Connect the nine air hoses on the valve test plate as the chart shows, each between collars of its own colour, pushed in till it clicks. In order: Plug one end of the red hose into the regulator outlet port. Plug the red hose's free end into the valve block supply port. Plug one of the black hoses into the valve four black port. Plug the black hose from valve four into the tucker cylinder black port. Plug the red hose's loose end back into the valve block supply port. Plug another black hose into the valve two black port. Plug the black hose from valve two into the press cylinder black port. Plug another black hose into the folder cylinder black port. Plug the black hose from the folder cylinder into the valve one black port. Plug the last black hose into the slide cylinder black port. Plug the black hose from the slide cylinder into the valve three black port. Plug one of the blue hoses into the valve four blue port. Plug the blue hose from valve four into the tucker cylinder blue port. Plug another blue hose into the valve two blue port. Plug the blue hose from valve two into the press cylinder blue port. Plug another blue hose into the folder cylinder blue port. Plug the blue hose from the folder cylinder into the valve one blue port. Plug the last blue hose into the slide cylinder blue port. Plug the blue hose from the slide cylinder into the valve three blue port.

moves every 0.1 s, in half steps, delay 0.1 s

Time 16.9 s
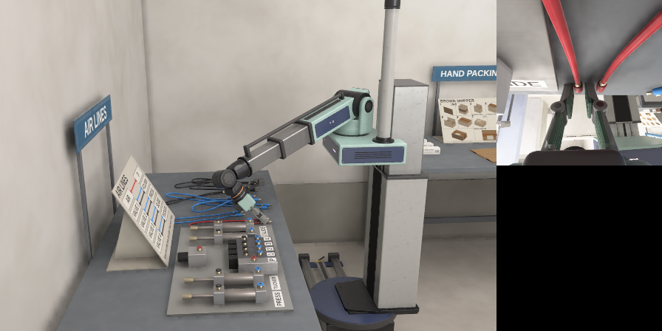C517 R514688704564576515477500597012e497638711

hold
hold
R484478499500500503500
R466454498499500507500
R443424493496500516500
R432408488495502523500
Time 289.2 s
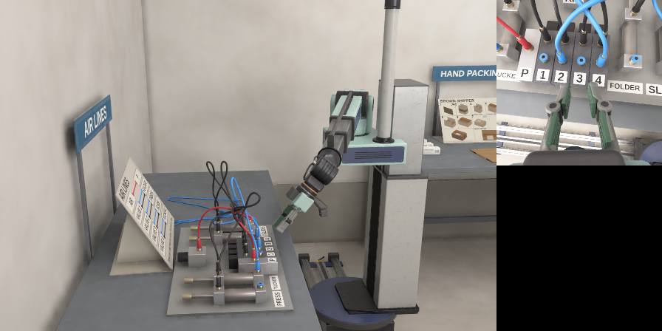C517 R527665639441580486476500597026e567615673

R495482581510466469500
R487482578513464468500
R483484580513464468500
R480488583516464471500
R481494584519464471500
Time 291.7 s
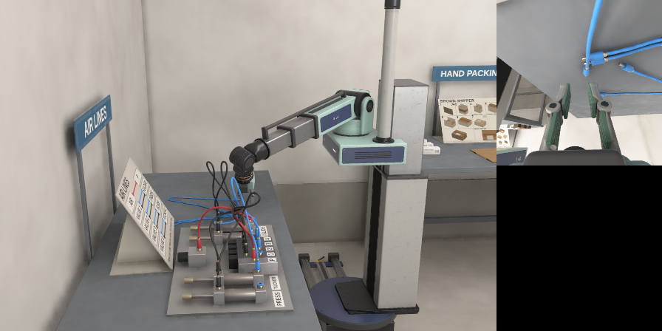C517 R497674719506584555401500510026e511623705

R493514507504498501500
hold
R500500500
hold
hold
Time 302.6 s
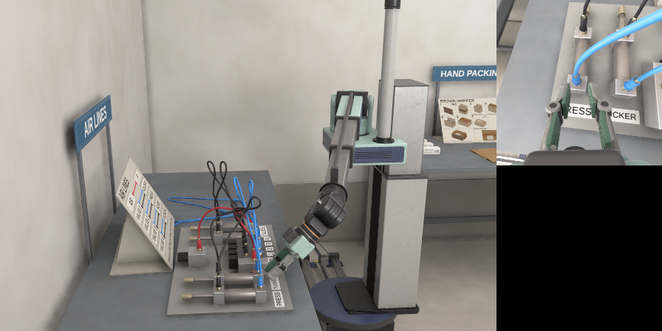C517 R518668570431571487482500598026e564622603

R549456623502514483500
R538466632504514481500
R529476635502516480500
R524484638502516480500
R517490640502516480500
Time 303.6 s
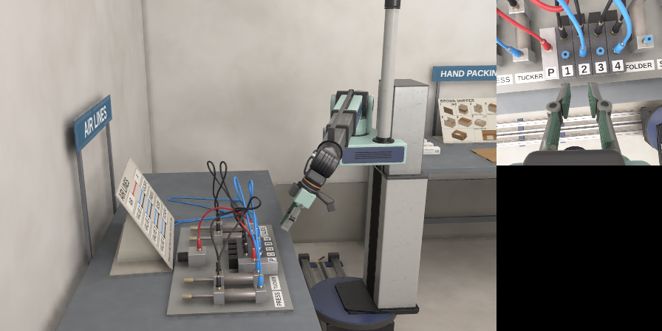C517 R529658627452588502503500600026e564606653

R494502640498518476500
R490504642498518476500
R486504640498518476500
R479506639496518475500
R473506637495518473500
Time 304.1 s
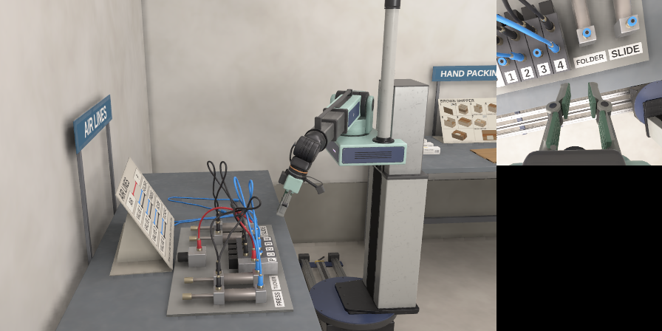C517 R527659657468595505516500599026e554604680

R464508634495518470500
R459508631493520469500
R450510629492520468500
R443512625491520466500
R433512621488520466500
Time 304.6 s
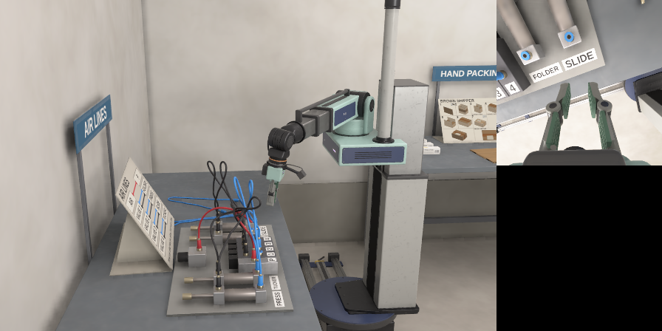C517 R518661686491600503530500595026e536603707

R427514615486520465500
R420516611485520464500
R417518606483520462500
R408522600483520462500
R405524595480520462500
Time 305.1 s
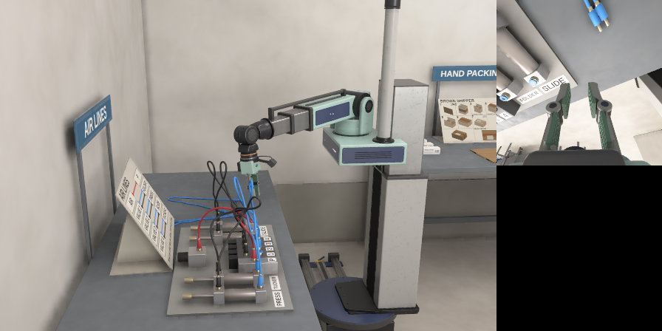C517 R502664710518598491544500590026e509607732

R401526591479520464500
R398528588478520462500
R396530584476520464500
R398532579476520464500
R405536572476518467500
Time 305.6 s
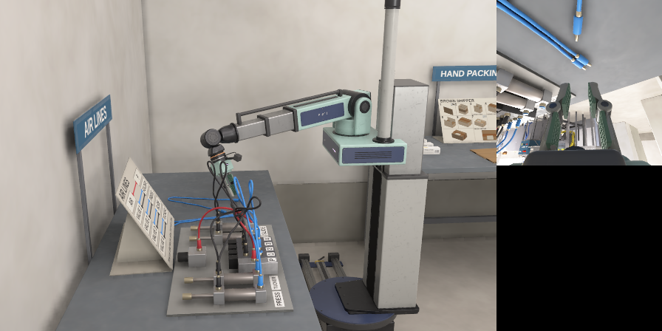C517 R480670729541587471557500582026e477619757

R416536563478516471500
R440540543482512478500
R465540525488508486500
R488532510494504492500
R496516504
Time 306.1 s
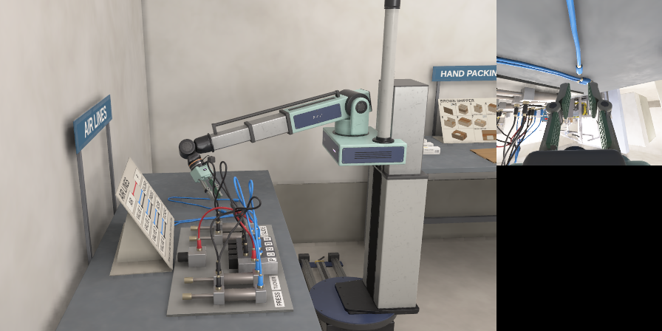C517 R466678739552573456565500576026e460632770

hold
hold
hold
R515508487500500500500
R530514476499500499500
R543520466497502497500
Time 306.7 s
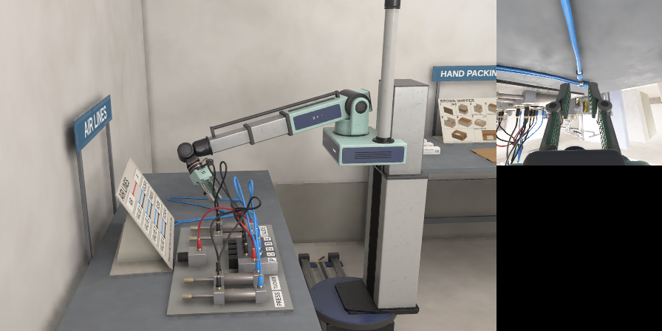C517 R467680739553572455565500576026e462634769

R541522468497502497500
R529530475
R515534487499500499500
R504532496
R500522500
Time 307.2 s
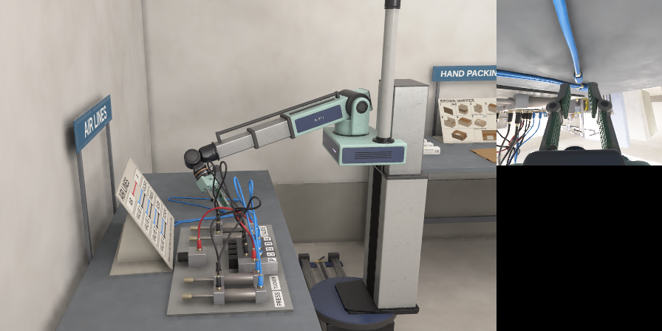C517 R474686733554571454566500576026e466640766

hold
hold
hold
R500500500500500500474
hold
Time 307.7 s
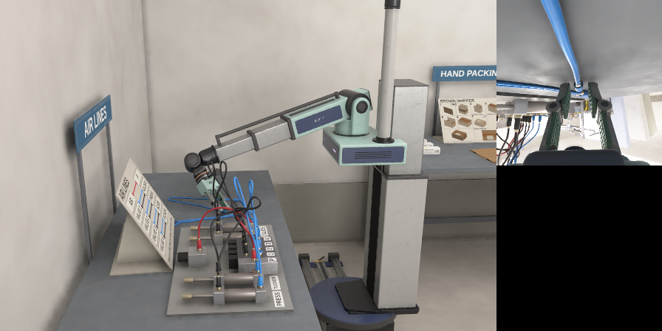C517 R474688733554570453566500575022e466641766

hold
hold
hold
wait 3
R497472500
R497440500
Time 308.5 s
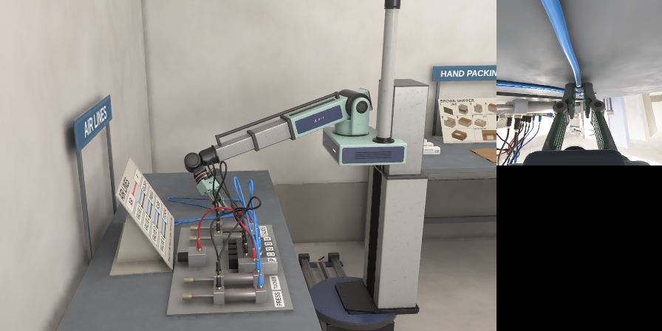C517 R474687733554570453566500576011e466640766

R497402497503498503500
R501380493504496504500
R511370483509492511500
R523372472513488518500
R536388462518482525500
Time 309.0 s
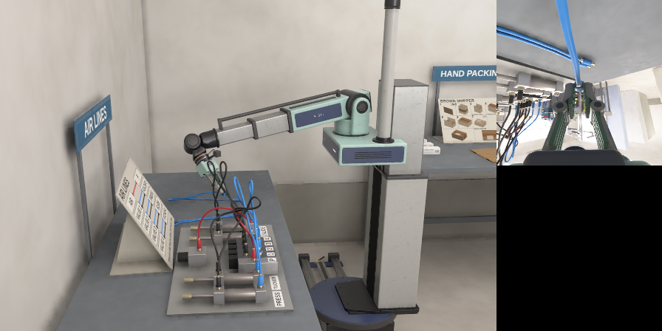C517 R474663731551576459563500578011e469617762

R545408455522480529500
R548434452524478533500
R549450450522476535500
R551466449521476536500
R551476449521476536500
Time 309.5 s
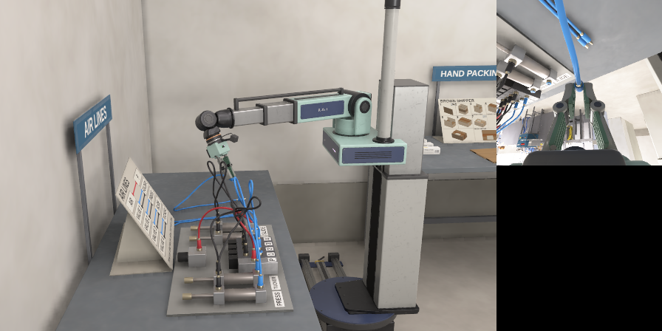C517 R485648721536591480549500587011e487596744

R549486448520476538500
R548492446518476539500
R548496443515476539500
R546498442514476541500
R545500438512476539500
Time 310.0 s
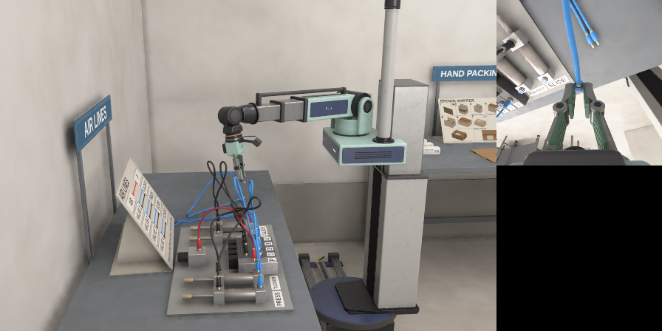C517 R495646709510599497533500595011e509591727

R542500435511476541500
R539502430510476542500
R537502425508476541500
R534504423505476541500
R532506420505476541500
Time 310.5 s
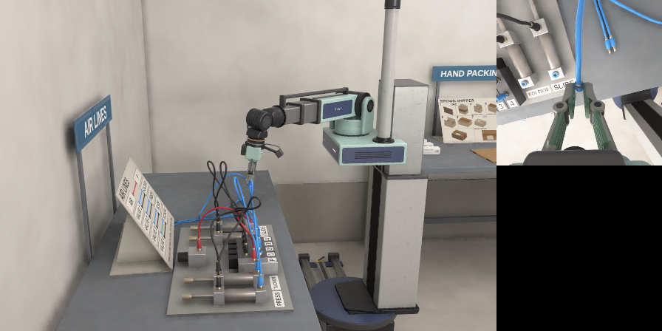C517 R504647694480598503515500599011e532592711

R530512418504474542500
R527516419503474541500
R524524419500474541500
R522532419498474542500
R520546417497474541500
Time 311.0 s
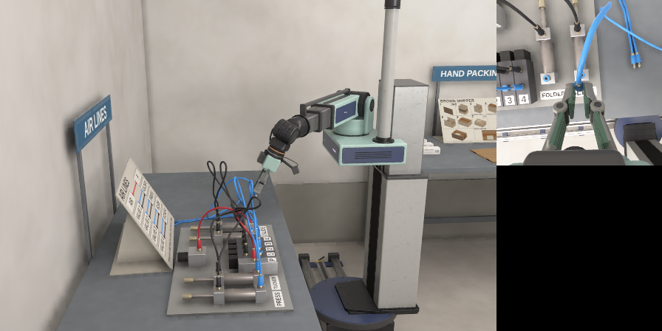C517 R509651677451587498497500600011e550600699

R513556416497476541500
R498566424495478537500
R482572434495482528500
R472566454496488519500
R468554473
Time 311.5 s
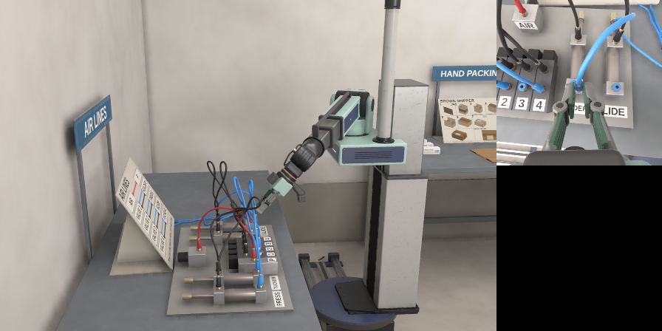C517 R508666661431572487481500598011e558619691

R477532489
hold
hold
R500500500
hold
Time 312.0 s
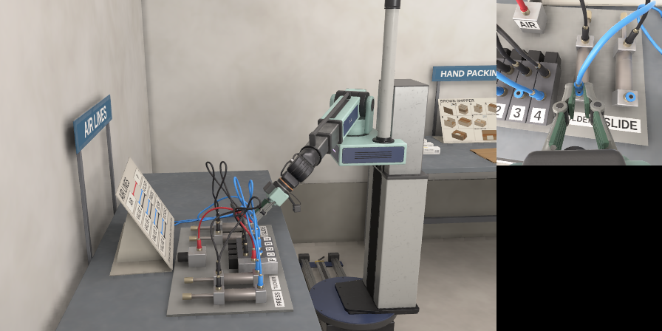C517 R506668660431571487481500598011e556623690

hold
hold
hold
hold
hold
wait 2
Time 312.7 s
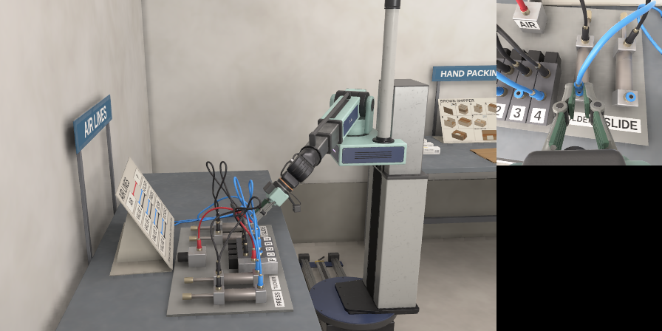C517 R506668660431571487481500598011e556623690

hold
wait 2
R501504501500498503500
R503510500
R503514500
R501514499500500503500
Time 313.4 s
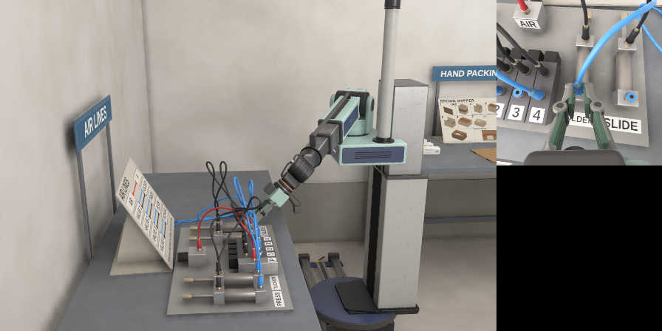C517 R506670660430570486480500598011e556624690

R500514500
R500514500
hold
R500510500
hold
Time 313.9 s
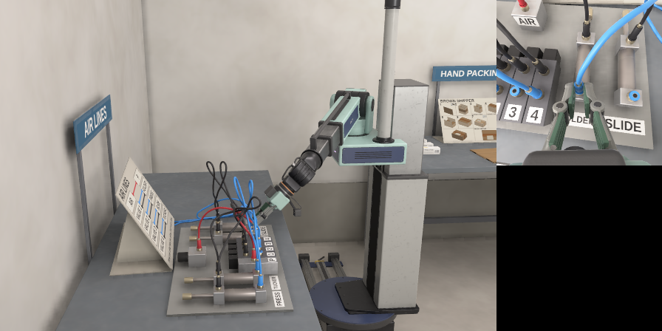C517 R506672660429569486480500598011e557627690

hold
R500512500
R500518500
R500522500
R500524500
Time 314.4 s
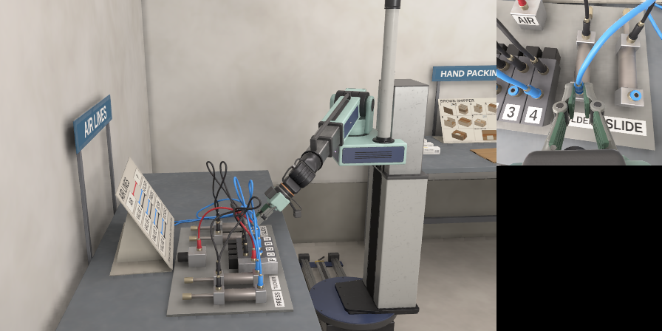C517 R506673660429569486480500598011e557628690

R500526500
R500524500
hold
R500518500
R500508500
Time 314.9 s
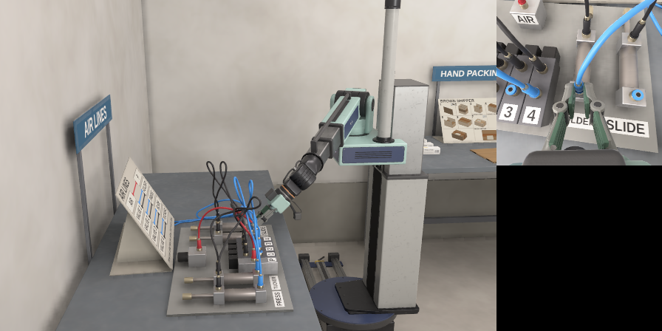C517 R506674660428568485480500598011e558630690

R500498500
R500496500
hold
R500496500
hold
